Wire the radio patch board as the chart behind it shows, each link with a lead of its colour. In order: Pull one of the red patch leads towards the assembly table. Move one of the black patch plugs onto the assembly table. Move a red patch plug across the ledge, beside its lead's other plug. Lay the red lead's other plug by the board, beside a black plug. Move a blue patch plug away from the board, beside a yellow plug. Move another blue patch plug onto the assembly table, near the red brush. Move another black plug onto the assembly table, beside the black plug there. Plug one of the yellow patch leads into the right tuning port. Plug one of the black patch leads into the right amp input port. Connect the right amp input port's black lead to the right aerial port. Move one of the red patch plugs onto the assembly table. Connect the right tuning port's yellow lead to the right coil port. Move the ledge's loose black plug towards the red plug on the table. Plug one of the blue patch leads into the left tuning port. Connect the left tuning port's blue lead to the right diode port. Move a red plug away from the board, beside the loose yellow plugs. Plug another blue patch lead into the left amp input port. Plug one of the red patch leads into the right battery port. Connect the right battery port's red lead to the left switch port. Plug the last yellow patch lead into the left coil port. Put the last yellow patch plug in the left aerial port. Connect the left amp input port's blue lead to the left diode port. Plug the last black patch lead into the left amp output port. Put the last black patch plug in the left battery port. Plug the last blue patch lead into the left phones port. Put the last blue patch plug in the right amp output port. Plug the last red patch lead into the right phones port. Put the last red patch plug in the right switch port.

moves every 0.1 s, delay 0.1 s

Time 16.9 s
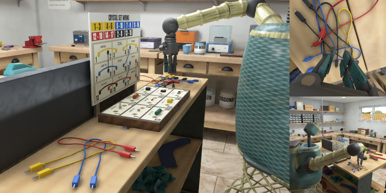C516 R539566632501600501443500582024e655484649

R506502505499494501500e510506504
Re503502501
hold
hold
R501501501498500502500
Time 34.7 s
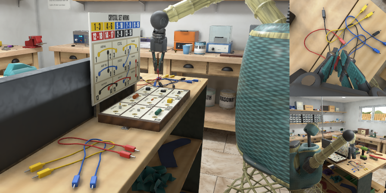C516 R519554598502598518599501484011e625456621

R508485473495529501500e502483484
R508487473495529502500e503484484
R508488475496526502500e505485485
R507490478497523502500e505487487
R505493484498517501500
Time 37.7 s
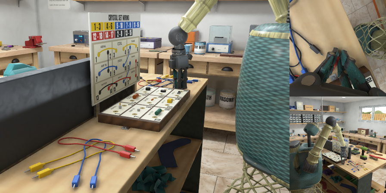C516 R544574571511599505541500409013e618428569

hold
hold
hold
R499496500
R499491500
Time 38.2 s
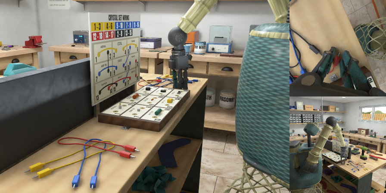C516 R544574571511599505541500409024e618428569

R499484499
R498480499
R498483499
R498489499e507498500
R499495499e504499501
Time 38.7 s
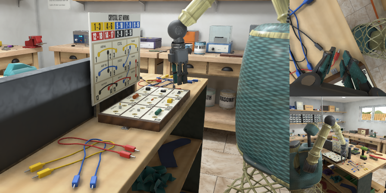C516 R543566570511599505541500409024e623425568

Re501500501
R500500500
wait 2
R496499503500498501500
R491498508500496501500
R484497514499494502500e496506516
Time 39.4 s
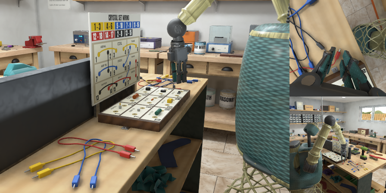C516 R542565571510599505543500410024e623425569

R476496520499490502500e495510525
R470495527499487503500e494515531
R465495531498485504500e493518535
R464497531497484504500e491520536
R466500530498484503500e490522535
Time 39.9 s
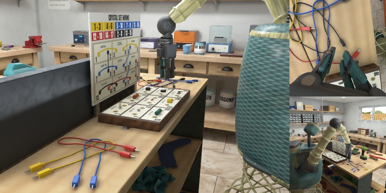C516 R526563584505600503561500421024e620432582

R471504525498486503500
R478507519498489503500
R486507512499492502500
R492506506500495501500
R497504502500497501500
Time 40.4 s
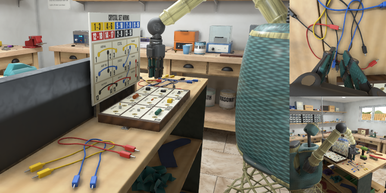C516 R514566595501600500577499436024e615442597

R499501500
hold
hold
hold
hold
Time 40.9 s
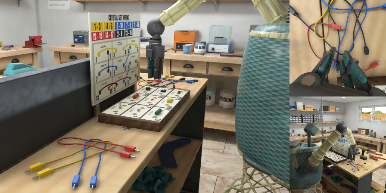C516 R514566595500600500578500437024e614443598

R499501498501500499494
R497503495502499499500
R494507492503499498500e487502492
R493510490503498497500
R494513492503498497500
R497514495
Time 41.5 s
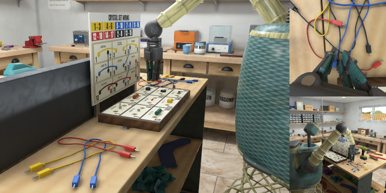C516 R512569592503600504579500439018e609444595

R499511498
R501508500
hold
R500501499
hold
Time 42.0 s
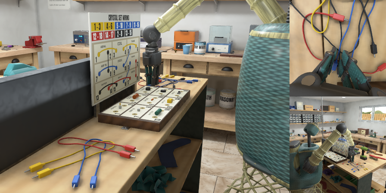C516 R511574591504600505580500439018e605445593

hold
R500500500500500500482
hold
hold
hold
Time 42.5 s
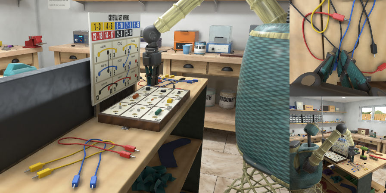C516 R511574591504600505580500439011e605445593

hold
hold
R500497500
R500493501
R501486502
R504480504e513493502
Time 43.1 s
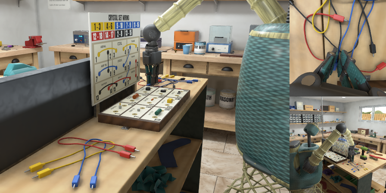C516 R511572591504600505580500439011e606444592

R508475510500499500500e519492506
R513473518500497500500e525492509
R518471527500496500500e531493514
R522472532500495500500e534494517
R522473533500495499500e533495516
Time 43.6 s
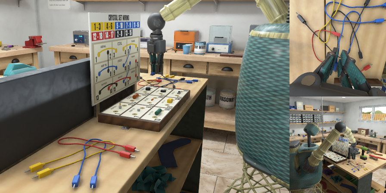C516 R517558600503600505582500443011e617440596

R520477530501495499500e529497513
R514483523
R510489514500498500500
R504495506
hold
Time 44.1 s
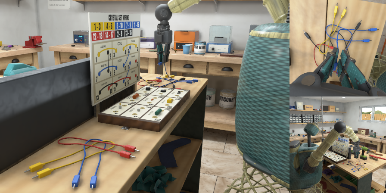C516 R525549613503600506586500449011e632439603

hold
hold
R504500505500499500500
R509501512500498500500
R516502522499496500500e518505516
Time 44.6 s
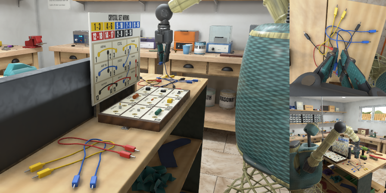C516 R527549615503600506587500450011e633439604

R523503532499495500500e526508522
R529504540499494501500e532511525
R531504543499493501500e534512525
R531505543499493500500e532513524
R529509542499494500500e529515523
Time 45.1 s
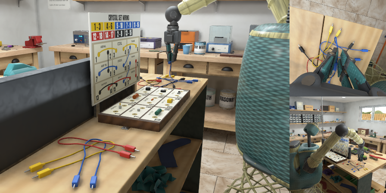C516 R542551636501600504592500460011e650445618

R526514540499496500500e525516521
R524518538499498500500e520517520
R521521534499499501500
R517523528498500501500
R511524517
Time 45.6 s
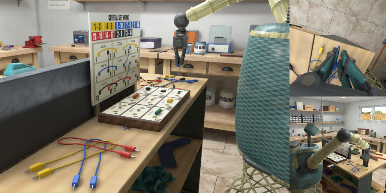C516 R553560654500600501593500464011e659452627

R505524506499500500500e501511510
R499522493499500501500
R495519485499500501500
R493515482499500500500
R493511483498500500500
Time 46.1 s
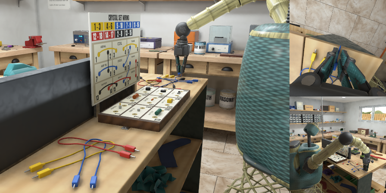C516 R554571654499600498593500464011e658457631

R495507488
R497504493
hold
hold
hold
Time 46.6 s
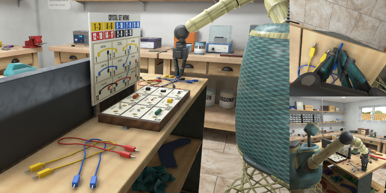C516 R552574649499600497593500464011e655458631

hold
R500500499500500500510
R500500499500500500509
hold
hold
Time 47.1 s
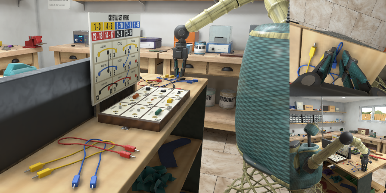C516 R552574649499600497593500464020e655458631

R500498500e504502502
R500494500
R500488500
R500481500
R500480500
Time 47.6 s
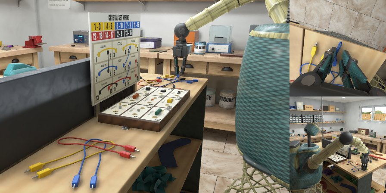C516 R552570649499600497593500464020e657456630

R500485500
R500492500
hold
hold
hold
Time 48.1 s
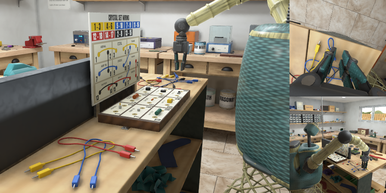C516 R552565649499600497593500464020e658455629

hold
R500499497500497500500e503502503
R501499494501493500500e504502503
R502499490501487500500
R503498486502482500500
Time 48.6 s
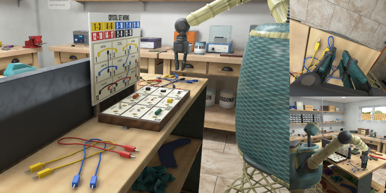C516 R553565647499600497597500474020e660455630

R504497482503477500500
R505497478503473500500e509501501
R505496477503472500500e511503503
R505496477502472500500e511503503
R505497477502471500500e511503503
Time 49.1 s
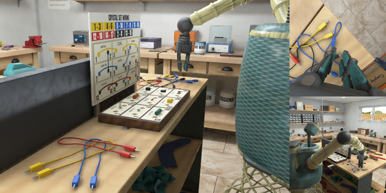C516 R555564636499600503598500522020e665455630

R504497477503471501500e511504503
R504497477503471501500e513504503
R505496477502471501500e513505504
R505497477502472502500e513506505
R504500479501472502500e513508507
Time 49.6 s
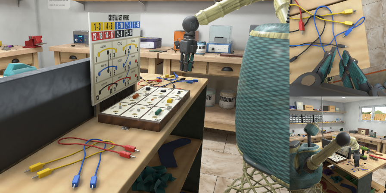C516 R558562625495600506576500565020e670457632

R504503480501471502500e511511508
R503506483501472502504e511513510
R503508486501476502500e509514510
R502509489501480502500
R501507493500485502500
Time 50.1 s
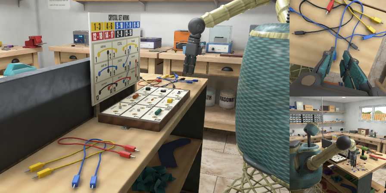C516 R560565616488599505536500593024e675463636

R500504495500491501500
R500502498500496500500
hold
hold
hold
R498502499499500499500
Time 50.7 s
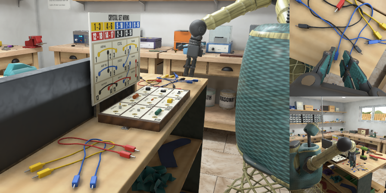C516 R560566614487599504524500597024e677465638

R497506499499499497500
R495511500499498495500
R494514500498498494500
R495516500499499495500e480507506
R497516501499499496500
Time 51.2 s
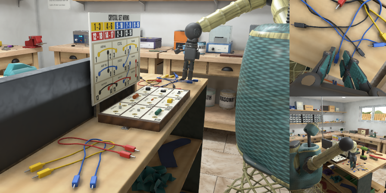C516 R558571614494600501522500598024e670466639

R499512500
R499507500
hold
hold
R500500500500500500476
hold
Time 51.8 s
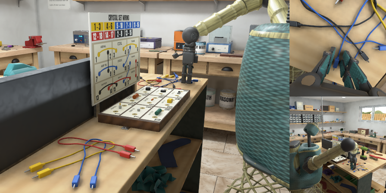C516 R557576614497600500521500598024e665468640

hold
hold
hold
hold
R500495500501501500500
R499490500501503500500
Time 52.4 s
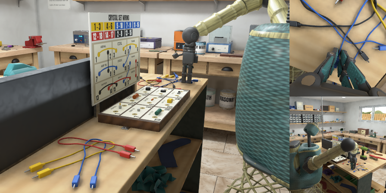C516 R557576615497600500522500598011e665468640

R499481500500506500500
R499473501500509500500e508490492
R499468503500512500500e509488491
R497466504500515500500e507485488
R494468505500518499500e501483487
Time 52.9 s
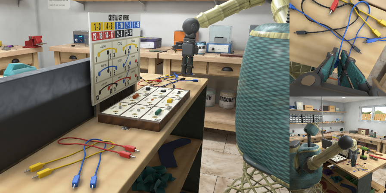C516 R557563616496600501537500593011e669463637

R491472507500522499500
R489476509499526499500
R487478510499528499500
R486478511500529499500e488484485
R486479511500529499500e488486486
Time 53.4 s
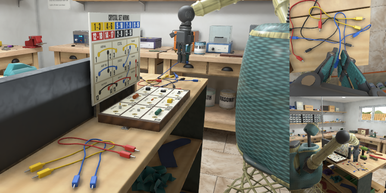C516 R551549620499600501574500567011e666454629

R486479511499529500500e487485484
R486479511499529500500e487485484
R486481512500529500500e486487485
R487484514500530500500e486488486
R488488516499529500500e486491488
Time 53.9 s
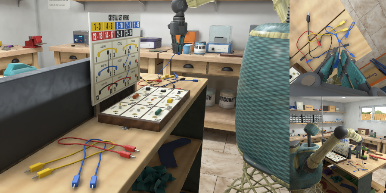C516 R544538626500600500598500518011e660446621

R488491517498529500500e485493489
R488493519498529500500e485494490
R488494520499529500500e485494491
R488494520499529501500e485495492
R488495520499529501500e486496492
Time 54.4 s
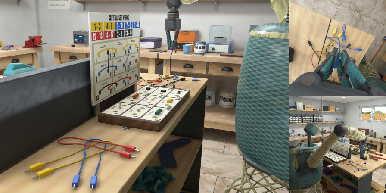C516 R537534636499600497594500465011e652442615

R489494521499530501500e485496492
R488495520499529501500e485496491
R486498521500529502500e482498492
R485502523500529501500e479500493
R481508526500530501500e473504496
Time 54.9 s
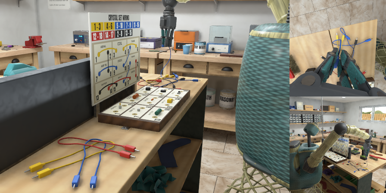C516 R530532649495600496557500418011e640441610

R478515528500529501500
R475521531500529501500
R474523532501529501500
R473525530501528501500e462519503
R472526528501525501500e463523505
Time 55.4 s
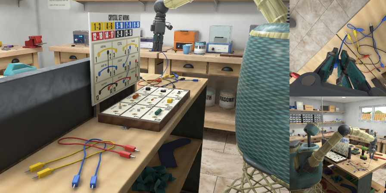C516 R518541663493600499511499401011e625446609

R472531524501520501500e462526506
R470535519501514500500e462529507
R469538514501509499500
R470540510501505499500
R474539506500503499500
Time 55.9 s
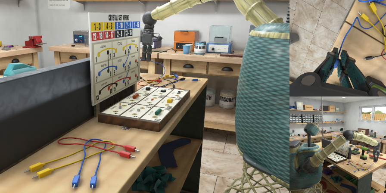C516 R500561674494600501481500402011e600465613

R480534504500502499500
R487528502500501499500e484522506
R493522500500500499500e490516505
R497515499500500499500e494510503
R499509499
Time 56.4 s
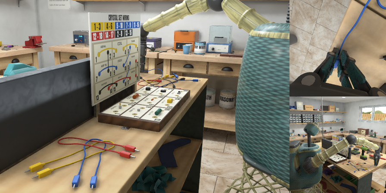C516 R494574675496600501478500402011e592475615

hold
R500501500
R500500500
hold
R500500499500500499513
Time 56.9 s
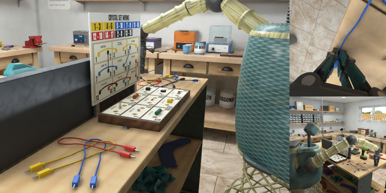C516 R493576675496600501478500402011e591476616

hold
hold
hold
R500499500
R500495500
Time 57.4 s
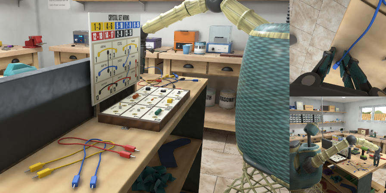C516 R493576675497600501478500402024e591476615

R500491500
R501484499
R501481499
R501482500
R500488500
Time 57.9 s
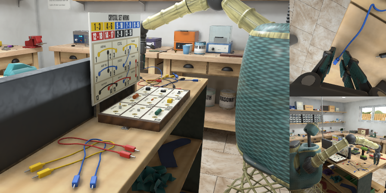C516 R494569675497600501478500402024e592474614

R500494500
hold
hold
hold
R503496500
R507490499
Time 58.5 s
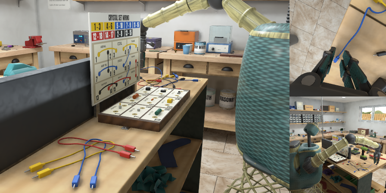C516 R494567675497600501478500402024e592472614

R514481496500498501500
R521475491500495502500e527473498
R527473481500491503500e537465496
R530473472500487504500e545460493
R530476460500481506500e551459492
